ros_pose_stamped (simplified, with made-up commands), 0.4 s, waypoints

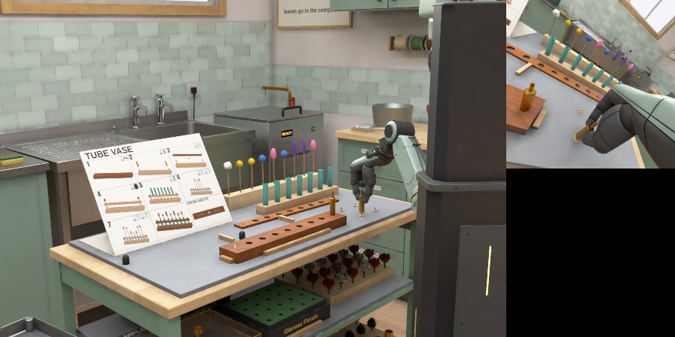R 498 144 77, 5 3 -100, 87 49 6, 2, tips 19 40 148, 21 71 150, 8 53 85, -13 49 76. Base. Camera -1382 484 592, 98 0 -22, 0 -100 -1
pose: {position: {x: 0.4980, y: 0.1438, z: 0.0769}, orientation: {x: 0.505, y: 0.862, z: 0.029, w: 0.015}}
gripper: {position: 0.0022}
thumb: {thumb_x: 0.0194, thumb_y: 0.0403, thumb_z: 0.1485}
index: {index_x: 0.0213, index_y: 0.0707, index_z: 0.1500}
middle: {middle_x: 0.0078, middle_y: 0.0525, middle_z: 0.0854}
ring: {ring_x: -0.0134, ring_y: 0.0487, ring_z: 0.0756}
base: {forward: 0.0000, left: 0.0000, turn_left: 0.000}

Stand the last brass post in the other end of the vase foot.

pose: {position: {x: 0.4875, y: 0.1813, z: 0.1328}, orientation: {x: 0.484, y: 0.875, z: 0.027, w: 0.017}}
gripper: {position: 0.0000}
thumb: {thumb_x: 0.0208, thumb_y: 0.0543, thumb_z: 0.1442}
index: {index_x: 0.0233, index_y: 0.0580, index_z: 0.1456}
middle: {middle_x: 0.0079, middle_y: 0.0527, middle_z: 0.0802}
ring: {ring_x: -0.0134, ring_y: 0.0498, ring_z: 0.0715}
